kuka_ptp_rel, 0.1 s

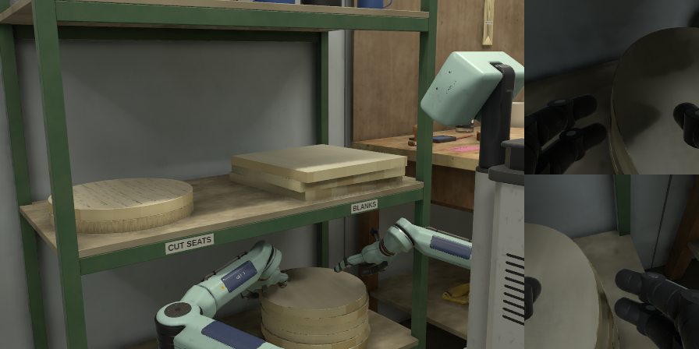R joints 71 78 97 111 -151 82 125, 730 -433 494, 77 -9 -63, -23 -96 -14, 71, tips 0 -81 174, 15 12 175, -15 14 175. L joints 24 81 79 95 -143 70 129, 785 -61 494, 67 -38 -63, -39 -91 14, 69, tips 0 72 175, 15 -23 178, -15 -16 176. Torso joints 10. Camera -539 780 1162, 82 -53 -19, -55 -84 -3

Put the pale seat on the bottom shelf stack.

R: PTP_REL {A1 -0.08, A2 -0.25, A3 -0.01, A4 0.02, A5 0.01, A6 0.24, A7 0.08}
R: GRIP(60.0)
R: SET_thumb({thumb_x 0.0, thumb_y 2.5, thumb_z 0.3})
L: PTP_REL {A1 -0.04, A2 -0.15, A3 0.07, A4 0.01, A5 0.14, A6 0.08, A7 -0.06}
L: GRIP(65.5)
L: SET_thumb({thumb_x 0.0, thumb_y -1.4, thumb_z 0.8})
